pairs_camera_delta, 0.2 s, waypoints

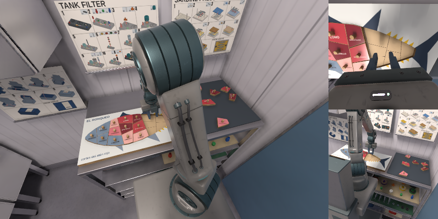R -64 34 722, 0 66 75, 93 -27 24, 33. Base. Head -17 49. Camera 641, 0 -66 -75

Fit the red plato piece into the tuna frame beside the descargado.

position x=+57 y=-19 z=+17 rotation rx=+0.0 ry=+9.6 rz=+10.2 | base forward=+0 left=+0 turn_left=+0.0
